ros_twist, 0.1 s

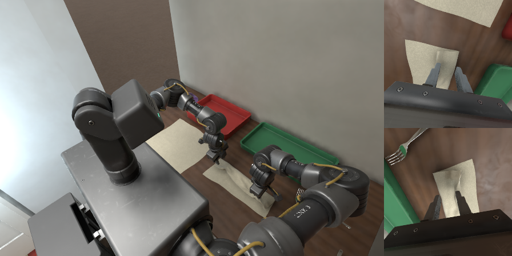R 502 -126 886, 23 0 -97, -97 -1 -23, 36. L 510 132 886, 23 0 -97, 97 1 23, 36. Base. Camera 8 -310 1755, 45 58 -68, 73 -67 -9

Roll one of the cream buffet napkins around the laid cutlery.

right_twist: {linear: {x: 0.073, y: 0.003, z: 0.040}, angular: {x: -0.06, y: 0.59, z: 0.00}}
right_gripper: {position: 0.036}
left_twist: {linear: {x: 0.078, y: 0.008, z: 0.045}, angular: {x: -0.06, y: 0.58, z: 0.00}}
left_gripper: {position: 0.036}
cmd_vel: {linear: {x: 0.000, y: 0.000}, angular: {z: 0.00}}
